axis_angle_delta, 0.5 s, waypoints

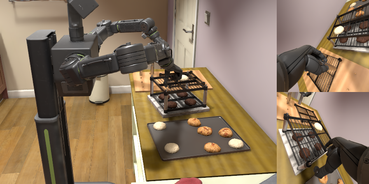R 482 -43 1026, 1 1 -100, 73 68 1, 43, tips 12 1 100, 12 77 100, 5 37 62, -8 34 55, -18 32 50. L 468 324 1042, -1 0 -100, -94 35 1, 10, tips 13 -27 104, 20 -49 105, 4 -50 105, -8 -33 49, -18 -34 44. Camera 319 -1362 1551, 0 92 -39, 100 -1 -1

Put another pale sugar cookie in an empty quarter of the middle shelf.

right position: -4.1 -9.9 -8.0; rotation: -0.17 0.50 0.85 1.1; gripper: 4.3; thumb: 0.0 0.0 0.0; index: 0.0 -0.1 0.1; middle: 0.0 0.0 -0.1; ring: 0.0 0.0 0.0; little: 0.0 0.0 -0.1
left position: 8.9 -9.1 3.0; rotation: -0.04 -0.08 -1.00 6.1; gripper: 0.0; thumb: 0.1 -1.3 -0.4; index: -0.1 0.5 -0.1; middle: 0.0 0.8 -0.3; ring: 0.0 -0.1 -0.1; little: 0.0 -0.2 -0.1
